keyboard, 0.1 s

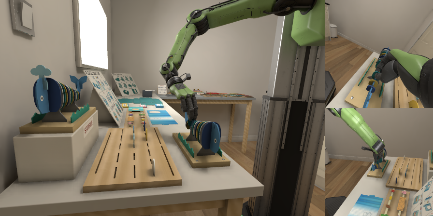R 116 148 642, 26 96 -12, 22 -18 -96, 0, tips 15 41 123, 21 56 125, 4 55 124, -10 40 66. Base. Camera 250, 1 18 98, 100 -3 0

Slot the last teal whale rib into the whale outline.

> z5 index -1 0 0 middle 1 1 0
